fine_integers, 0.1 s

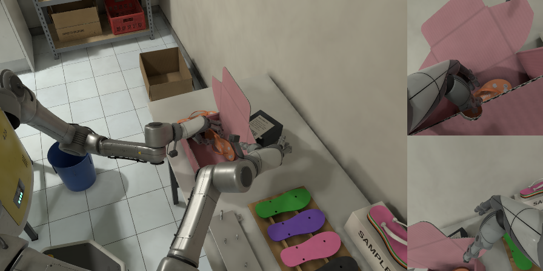R 797 30 263, 14 86 -50, 99 -16 0, 104, tips 9 -10 133, 26 112 135, 6 113 135, -10 44 71. L 706 241 70, 65 4 -76, -74 -20 -64, 27, tips 15 -29 134, 26 -72 136, 6 -72 136, -11 -44 71. Base. Camera 489 -622 1063, 13 66 -74, 98 -20 0
79672,3011,26309,-17291,-14732,-9995,10370,874,-1011,13301,2588,11226,13492,649,11278,13531,-1040,4363,7128,70617,24136,7021,-20135,16094,-7007,2682,1501,-2907,13432,2569,-7198,13566,640,-7220,13566,-1051,-4378,7110,0,0,0

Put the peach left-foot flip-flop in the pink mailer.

79676,3024,26314,-17290,-14734,-9994,10370,877,-993,13309,2590,11225,13492,655,11266,13535,-1038,4363,7121,70873,24140,6575,-20144,16099,-7034,2673,1458,-2902,13429,2569,-7211,13569,637,-7205,13588,-1050,-4378,7118,5,1,-1
